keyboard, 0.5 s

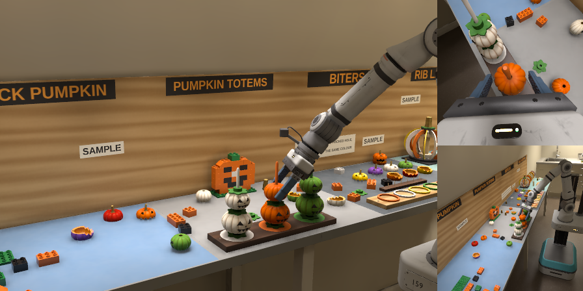R 166 413 1252, -59 80 -5, -9 0 100, 80. Base. Camera 1334, 0 22 98, 100 -1 0

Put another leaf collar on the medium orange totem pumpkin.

> d23 r42 w24 i1 q4 l5
